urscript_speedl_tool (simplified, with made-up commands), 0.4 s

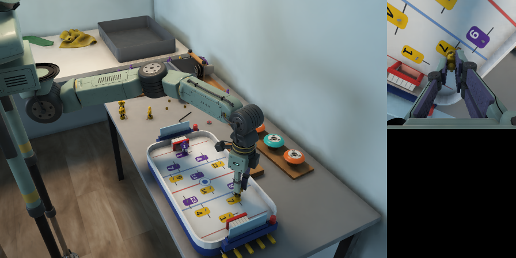R 140 748 739, -1 100 0, 50 1 86, 12. Base. Camera 1608, 0 59 81, 100 0 0

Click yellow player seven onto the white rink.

speedl(in_tool([0.001, 0.001, 0.025, 0.00, 0.00, 0.00]), a=5)
rq_move(255)
set_base([0.000, 0.000, 0.000])
